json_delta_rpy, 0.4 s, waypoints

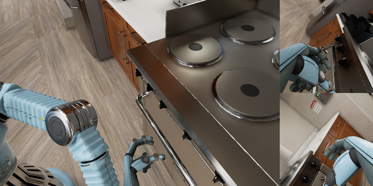R 594 -124 904, 37 93 -4, 93 -37 -5, 108, tips 16 23 126, 25 155 127, 7 155 127, -11 156 122, -28 156 103. L 628 238 824, 70 71 0, 69 -68 26, 62, tips 16 -49 128, 26 -128 127, 6 -127 128, -9 -63 71, -21 -61 63. Camera 720 -62 1431, -26 63 -73, 94 32 -6

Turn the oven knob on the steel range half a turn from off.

{"done": true}
